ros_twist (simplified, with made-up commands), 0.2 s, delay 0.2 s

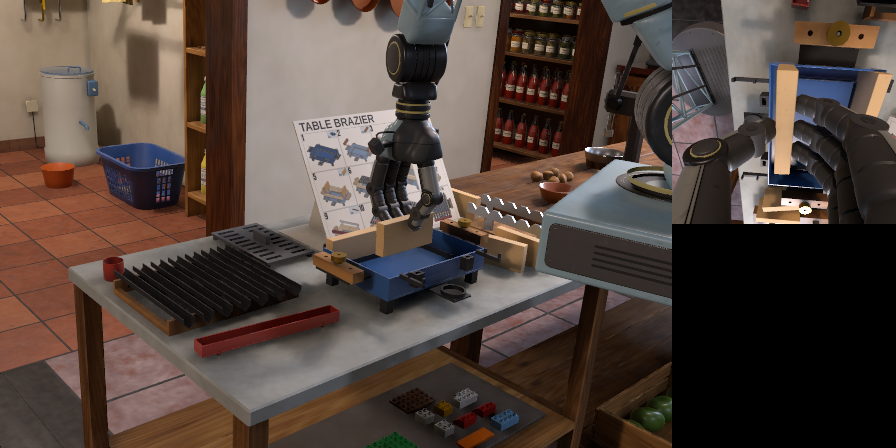R 495 -53 171, -4 2 -100, 96 -27 -5, 15, tips 0 -19 175, 30 18 178, 0 18 178, -30 19 178. Base. Camera -73 1109 599, 49 -80 -33, -84 -54 5

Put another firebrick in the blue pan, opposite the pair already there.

twist: {linear: {x: -0.005, y: 0.000, z: -0.024}, angular: {x: 0.00, y: -0.01, z: -0.04}}
gripper: {position: 0.000}
thumb: {thumb_x: 0.000, thumb_y: 0.000, thumb_z: 0.000}
index: {index_x: 0.000, index_y: 0.000, index_z: 0.000}
middle: {middle_x: 0.000, middle_y: 0.000, middle_z: 0.000}
ring: {ring_x: 0.000, ring_y: 0.000, ring_z: 0.000}
cmd_vel: {linear: {x: 0.000, y: 0.000}, angular: {z: 0.00}}
